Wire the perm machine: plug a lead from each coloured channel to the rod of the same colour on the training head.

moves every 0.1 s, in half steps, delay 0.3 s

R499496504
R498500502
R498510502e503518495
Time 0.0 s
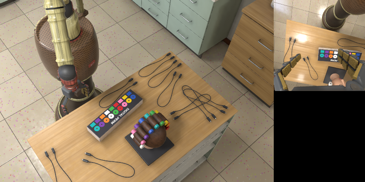C556 R427832451500600501558499582132e412685520

R500526502e503532495
R501540504e503544495
R501548504e504550491
R499548504e502550491
R499544504e503548493
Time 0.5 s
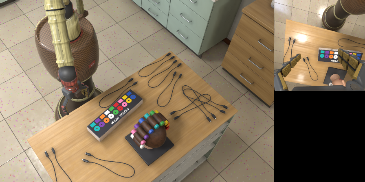C556 R427835451500600501558499582132e413688520

R498538502e501546496
R499540504e501546496
R498540502e501546496
R500540502e503546495
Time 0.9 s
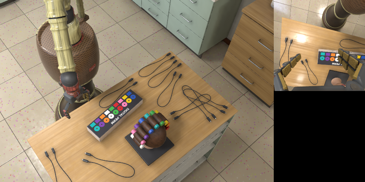C556 R427845451500600501558499582132e413697519

R500538502e502546498
R499538504e502546498
R499540504e501546496
R499540504e503546495
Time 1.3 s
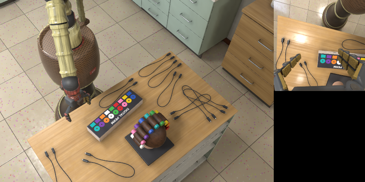C556 R427853451500600501558499582132e413706519

R500536502e502544498
R500528502e500540502
R500514502e501528504
hold
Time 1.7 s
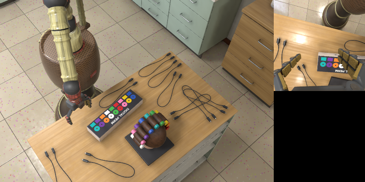C556 R427863452500600501558499582132e413715519

hold
R498498502
hold
hold
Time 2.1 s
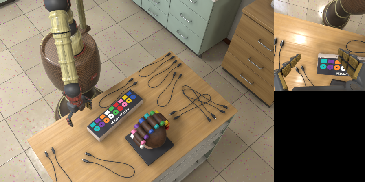C556 R427867451500600501558499582132e412720520

R522498538500492500473
R544500577500482498460
R559500615500470498460
R563498630502462498460
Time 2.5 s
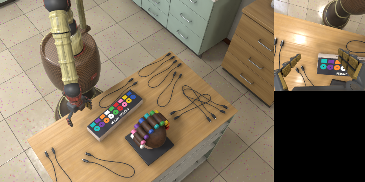C556 R427867451500600501558499582132e412720520

R562498639501454496460
R564500638503450495460
R571500633503444495460
R580500627503442495460
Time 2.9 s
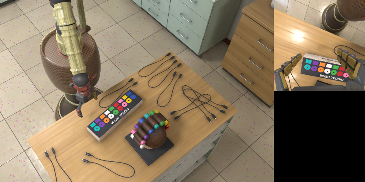C556 R436867467500600501545499589128e416715531

R592500616503442493460
R605500608503442493460
R617500595501442494460
R625500583501442496460
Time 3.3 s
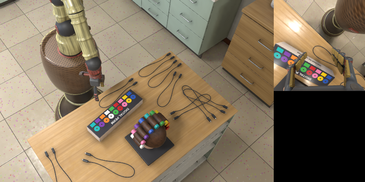C556 R452868497501600501505498600090e420712546

R630504572501446496461
R633512565503450495500
R623536557503456495500
R605558546501464496500
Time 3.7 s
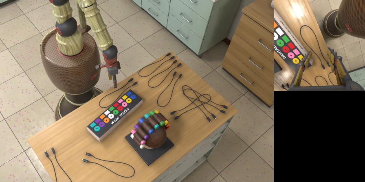C556 R475868516503600501466499594054e428712553

R561568529501476496500
R525558511
R500534500
hold
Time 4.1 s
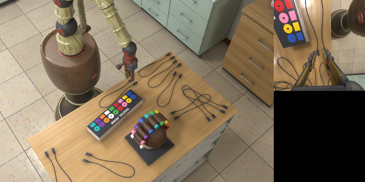C556 R500875528502600502438499579024e446719553

hold
hold
hold
hold
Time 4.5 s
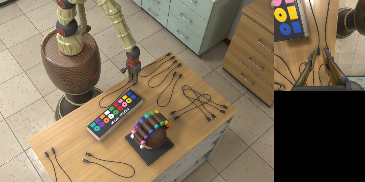C556 R503884529504600503435500576024e452724550

hold
R496494499
hold
R496496499500498500500
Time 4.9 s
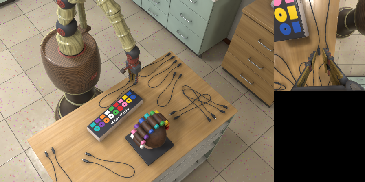C556 R504884529504600503435500576024e452724550

hold
hold
hold
R497506495500496500500
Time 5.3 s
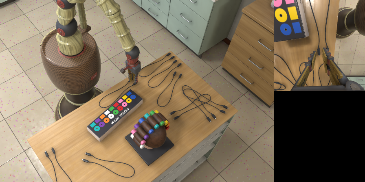C556 R503884529504600503434500575024e452724550

R496516491500490500500
R495522493
R497520496
R498518500
R498518500500500498476
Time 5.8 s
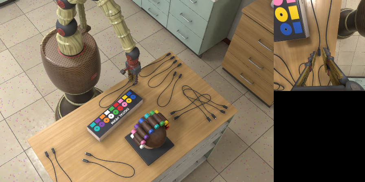C556 R503885528503600503432500573024e453725549

R498514500
R498508500
hold
hold
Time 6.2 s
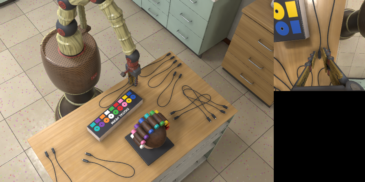C556 R503890528504600504431500572024e456728548

hold
hold
hold
hold
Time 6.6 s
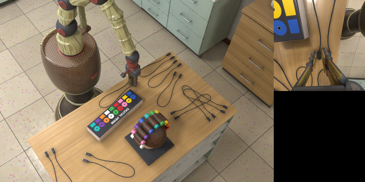C556 R503891528504600503431500572014e457729547

hold
R498472498502506500500
R498446498506518501500
R495428495518548500500
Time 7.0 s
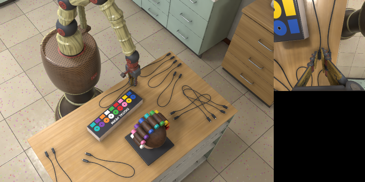C556 R503891528504600503431500572012e457729547

R492430491531580502500
R491438484543598502500
R492446481549600502500
R492454479553598502500
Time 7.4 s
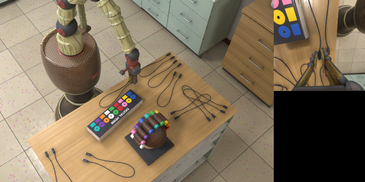C556 R503885528504600506437498578012e451724548

R492456479556596503500
R492460479562594502500
R492462481565592499500
R492464479567590499500
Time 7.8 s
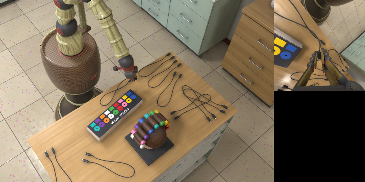C556 R502873525514595529498471596012e443721541

R491464477569590499500
R491468475573586496500
R491470473576584493500
R490472469578582491500
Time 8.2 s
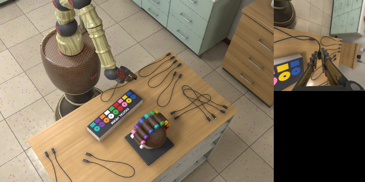C556 R501864521543575550556434550012e436723530

R487474466577582489500
R486480462579580486500
R486488458580578482500
R485500454580578480500
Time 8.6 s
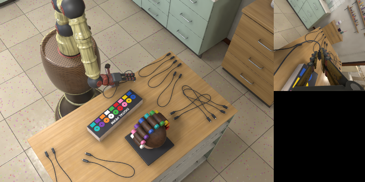C556 R499858515575547546562426476012e429729519

R486514448579576478500
R495540452579572478500
R504564460573566477500
R514570477548544484500
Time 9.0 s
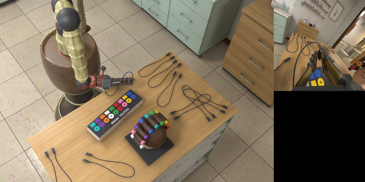C556 R497856506597519517524452415012e425739509

R515560491521522494500
R508534500506508499500
hold
hold
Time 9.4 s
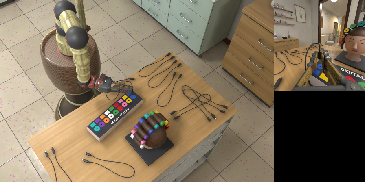C556 R497866498598506481481497402012e435759499

hold
hold
hold
R500498502
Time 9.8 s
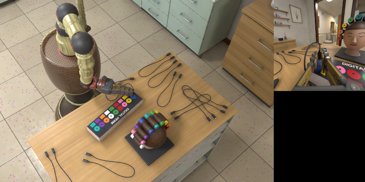C556 R498871498597506478478499403012e438764498

hold
R501498504
hold
Re513502483
hold
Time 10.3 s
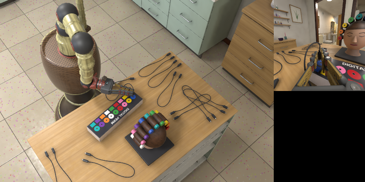C556 R499871498597506478478499403012e438764498

hold
R499500494
R498504490
R498508492
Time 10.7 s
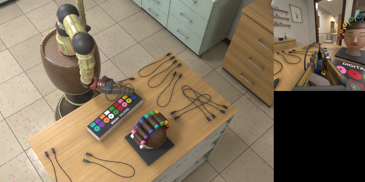C556 R499871498597506478478499403012e439764497

R500508498
R500508502
R500508502
R498510502
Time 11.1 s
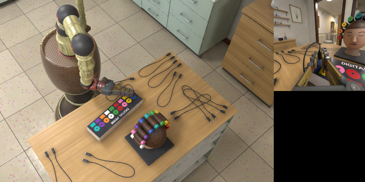C556 R499872496597506478478499402012e439766496

R498512502
R498512502
R498512502
R500512502
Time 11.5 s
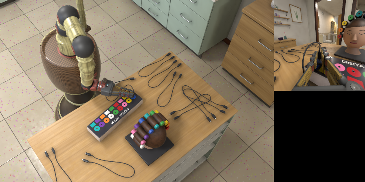C556 R499875496597506478478499402012e439768495

hold
R498502502
R498496502
R498494502
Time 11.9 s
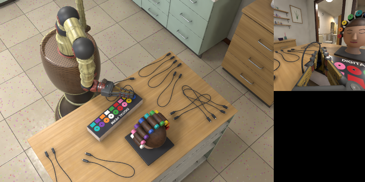C556 R499876496597505478478499402012e440771494

hold
hold
R498496502
R498498502500500500510
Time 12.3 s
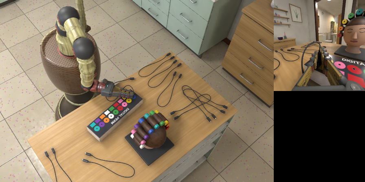C556 R499877496597506478478499403012e440770495

R498498502500500500509
hold
hold
hold
hold
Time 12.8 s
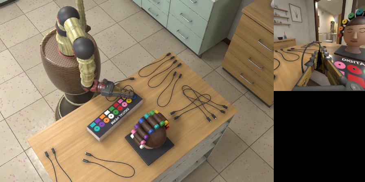C556 R499877496597506478478499403013e440770495

R495494503
R466482515502498502500
R437472531503492504500
R425470562502476510500
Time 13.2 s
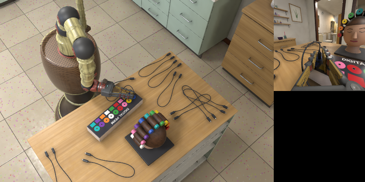C556 R499877496597506478478500403021e440770495

R430478591497458517500
R445486605484440522500
R456492605470426522500
R463496593458416523500
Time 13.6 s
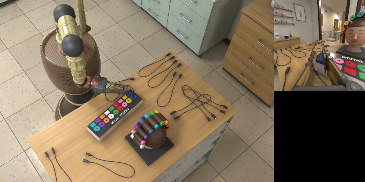C556 R487872505599511488488500401021e427764493

R465498582449410522500
R472498573443408521500
R474498566440408518500
R480498561440408514500
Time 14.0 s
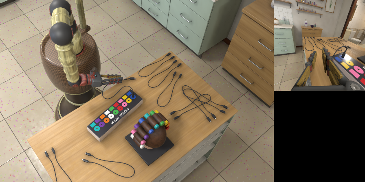C556 R479871525591528532538481409021e417749498

R485496556441408510500
R492494553442406505500
R500494549443406501503
R516494540442408497500
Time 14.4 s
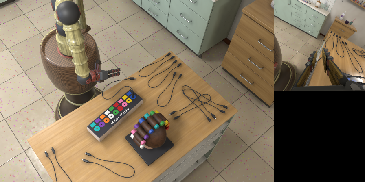C556 R474871538555557561583460462021e425731515

R532492528444410493500
R547490509445410489500
R555492491444410485500
R565494477445412480500
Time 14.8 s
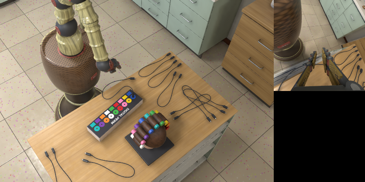C556 R475871547516582555584460536021e434719537

R570502474449414478500
R568528474454416483500
R559554478461424487500
R536564485476448493500
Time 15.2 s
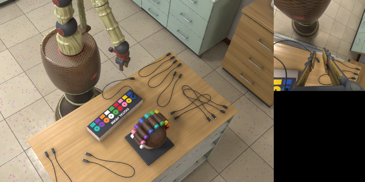C556 R487870545500597523539479589024e438714554

R511556494489474496500
R493532497
hold
hold
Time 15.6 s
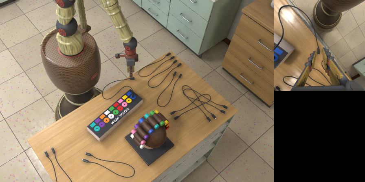C556 R498879541501600502496499600024e448719558

hold
hold
hold
R498498498
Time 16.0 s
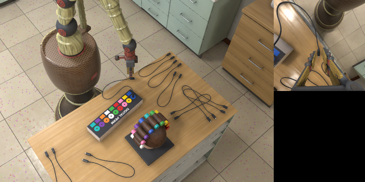C556 R498883541502600500492500600024e451721557

R495498497
hold
hold
hold
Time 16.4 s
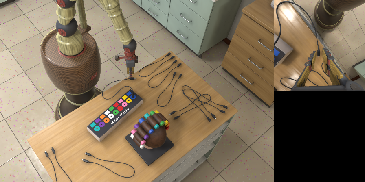C556 R498884541502600500492500600024e451721557

R497514496500506500500
R499530496500512500500
R499534496
R502524498500504500476
R498514498
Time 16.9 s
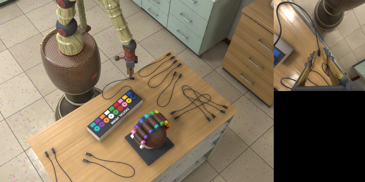C556 R497884540502600500493500600024e452722556

R496506501
hold
hold
hold
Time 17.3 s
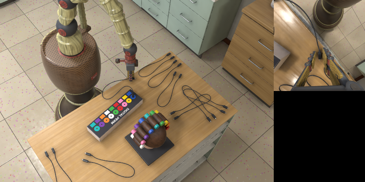C556 R498891540501600500498500600024e457726555

hold
hold
hold
hold
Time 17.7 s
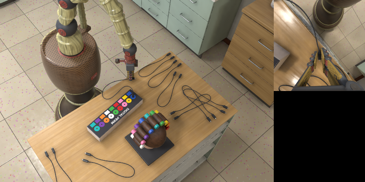C556 R498891540502600500498500600013e457726555

R496466501500498498500
R497434507499496494500
R496400529496492489500
R491386557495488485500
